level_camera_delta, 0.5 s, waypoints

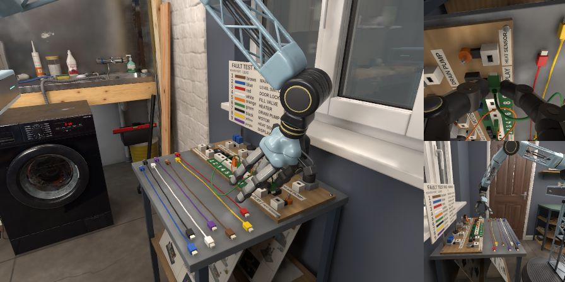R 160 361 613, -10 94 32, -95 0 -32, 10, tips 0 -18 175, 30 112 167, 0 15 178, -30 106 171. Base. Camera 447, -1 36 93, 100 2 0

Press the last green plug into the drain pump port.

R518432518500537502490t500520491i500487508m500468484r500490505 B500500500
